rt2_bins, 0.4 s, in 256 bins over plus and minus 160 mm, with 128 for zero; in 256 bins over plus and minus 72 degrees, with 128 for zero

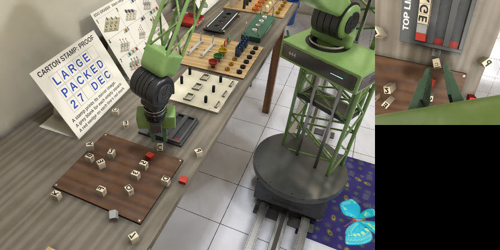R 847 -29 871, -13 -15 -98, -81 59 2, 26. Base. Camera 1262 670 1611, -46 -61 -64, -80 60 0

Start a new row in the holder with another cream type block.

0 128 128 115 128 128 128 192 128 128 128
